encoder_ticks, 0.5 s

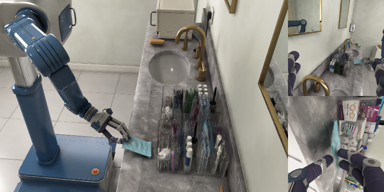R joints 113 50 129 -15 80 -35, 491 -415 58, 84 -33 -44, 47 1 88, 9, tips 0 -14 146, 12 11 148, -12 13 147. L joints 139 45 67 52 -87 -23, 626 342 423, 33 -94 -6, -94 -33 3, 126, tips 0 75 145, 12 -74 147, -12 -74 147. Torso joints 819. Camera 634 -1136 845, -7 78 -62, 100 9 0
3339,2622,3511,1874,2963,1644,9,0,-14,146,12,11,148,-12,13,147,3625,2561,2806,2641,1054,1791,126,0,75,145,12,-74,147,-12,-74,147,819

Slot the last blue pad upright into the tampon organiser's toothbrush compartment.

3334,2618,3510,1873,2966,1649,0,0,-8,143,12,3,145,-12,7,145,3625,2561,2807,2641,1055,1791,126,0,75,145,12,-74,147,-12,-74,147,819
